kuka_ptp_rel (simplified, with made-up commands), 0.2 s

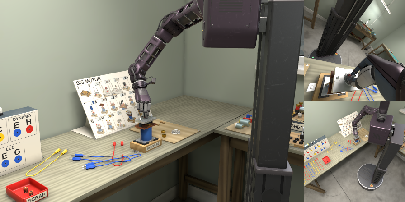R joints 67 50 -124 68 -38 53 48, 364 -275 151, 0 0 -100, -47 88 0, 1, tips 12 29 105, 13 49 106, 6 36 62, -9 34 55, -18 33 50. Torso joints 926. Base. Camera 84 1118 599, 17 -95 -26, -98 -18 0

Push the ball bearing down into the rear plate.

PTP_REL {A1 1.38, A2 1.10, A3 -0.53, A4 2.25, A5 -0.79, A6 -0.37, A7 1.17}
GRIP(13.8)
SET_thumb({thumb_x 1.3, thumb_y -10.2, thumb_z -0.6})
SET_index({index_x -0.7, index_y 11.5, index_z -0.1})
